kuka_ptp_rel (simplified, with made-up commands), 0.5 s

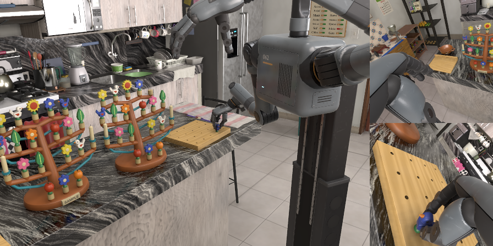R joints -14 -1 93 100 59 -82 -79, 45 -634 62, 14 -17 -97, 94 -28 19, 5, tips 17 30 124, 24 58 125, 6 44 74, -13 40 65. L joints 78 100 -40 106 119 -73 27, 531 279 640, -2 -34 -94, -96 26 -7, 96, tips 17 13 122, 29 -106 123, 6 -107 125, -18 -107 121. Torso joints 885. Base. Camera 836 969 743, -33 -88 -35, -93 36 -3

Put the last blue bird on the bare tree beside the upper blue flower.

R: PTP_REL {A1 0.88, A2 -0.56, A3 0.58, A4 6.76, A5 -1.42, A6 -3.26, A7 5.33}
R: GRIP(0.0)
R: SET_middle({middle_x 0.0, middle_y 0.1, middle_z -3.1})
R: SET_ring({ring_x -0.1, ring_y 0.1, ring_z -3.0})
L: PTP_REL {A1 -0.08, A2 0.01, A3 -0.03, A4 -0.25, A5 0.10, A6 -0.02, A7 -0.26}
